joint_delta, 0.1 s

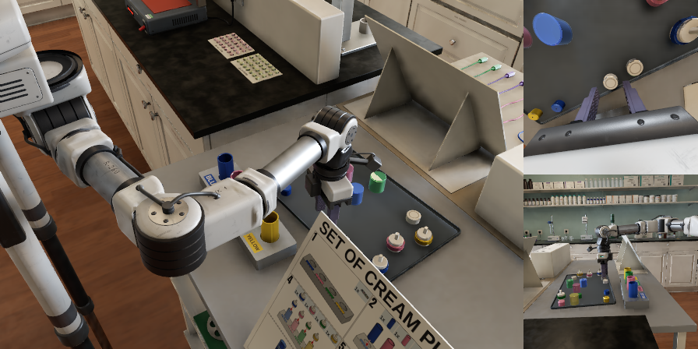R joints 84 91 -93 106 -90 87 -147, 659 -247 916, -1 0 -100, -18 -98 0, 43. Torso joints 678. Base. Camera 227 -790 1654, 34 66 -67, 87 -49 -3

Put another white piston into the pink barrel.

R499485480498480484500500 B500500500
